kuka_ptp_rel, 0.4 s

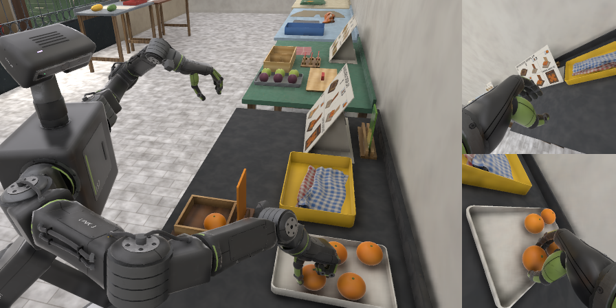R joints 98 43 -112 84 -106 42 -148, 620 -226 40, 3 -7 -100, 95 32 1, 53, tips 15 13 124, 23 82 125, 6 80 125, -10 40 62, -21 40 56. L joints 113 89 -74 134 73 -85 52, 392 358 285, 30 6 -95, -94 -16 -31, 42, tips 15 -18 125, 21 -75 125, 4 -75 125, -12 -75 121, -28 -78 109. Torso joints 327. Base. Camera 407 -777 711, 4 86 -51, 100 -6 -2

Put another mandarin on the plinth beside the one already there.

R: PTP_REL {A1 4.64, A2 1.08, A3 2.11, A4 1.62, A5 4.13, A6 5.21, A7 -2.66}
R: GRIP(38.1)
R: SET_ring({ring_x 0.1, ring_y 0.0, ring_z -1.7})
R: SET_little({little_x -0.4, little_y -0.2, little_z -1.6})
L: PTP_REL {A1 0.05, A2 0.08, A3 0.04, A4 0.07, A5 0.06, A6 -0.03, A7 -0.01}
L: GRIP(41.6)
